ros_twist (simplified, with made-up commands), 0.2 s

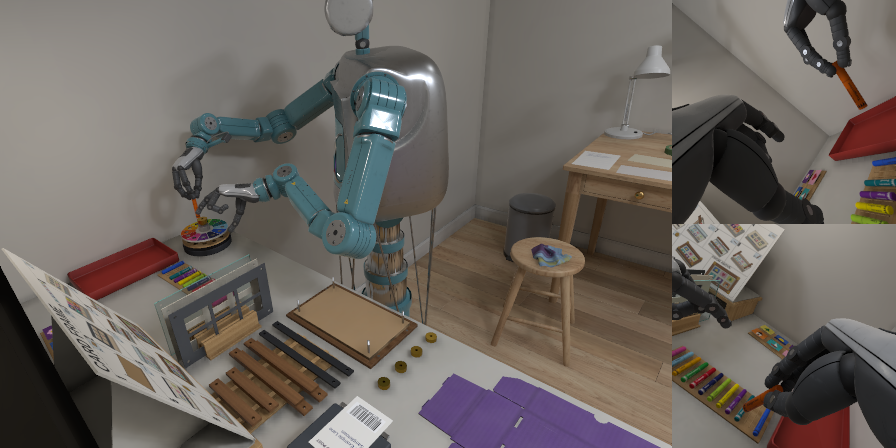R 557 20 1030, -7 35 -93, 64 73 23, 2, tips 16 36 124, 24 53 126, 6 54 125. L 482 137 998, 63 13 -76, -77 4 -63, 55, tips 15 1 124, 15 -95 125, 6 -43 72. Base. Camera 234 1213 1496, -6 -89 -46, -99 11 -8

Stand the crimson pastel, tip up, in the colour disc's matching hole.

right_twist: {linear: {x: 0.087, y: -0.145, z: -0.044}, angular: {x: -0.36, y: -0.37, z: -1.19}}
right_gripper: {position: 0.000}
right_thumb: {thumb_x: 0.000, thumb_y: 0.005, thumb_z: 0.000}
right_index: {index_x: -0.001, index_y: -0.010, index_z: 0.000}
right_middle: {middle_x: 0.003, middle_y: -0.006, middle_z: 0.001}
left_twist: {linear: {x: 0.078, y: 0.089, z: -0.138}, angular: {x: -0.39, y: 0.91, z: 1.00}}
left_gripper: {position: 0.055}
left_thumb: {thumb_x: 0.000, thumb_y: 0.000, thumb_z: 0.000}
left_index: {index_x: 0.000, index_y: 0.000, index_z: 0.000}
left_middle: {middle_x: 0.000, middle_y: -0.004, middle_z: 0.010}
cmd_vel: {linear: {x: 0.000, y: 0.000}, angular: {z: 0.00}}
